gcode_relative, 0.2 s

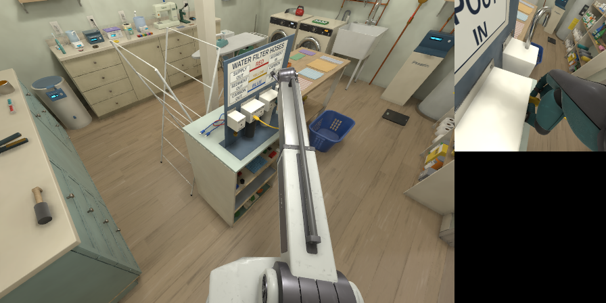R 919 -130 1094, 11 29 -95, 52 -83 -20, 0, tips 13 36 104, 19 59 104, 7 33 70, -8 29 64, -17 31 56. Base. Head 0 49. Camera 32 168 1682, 66 0 -75, 0 -100 0

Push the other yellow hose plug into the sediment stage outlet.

G91 G1 X-2.6 Y-2.6 Z1.4 A0.3 B-0.6 C2.0 S0.1
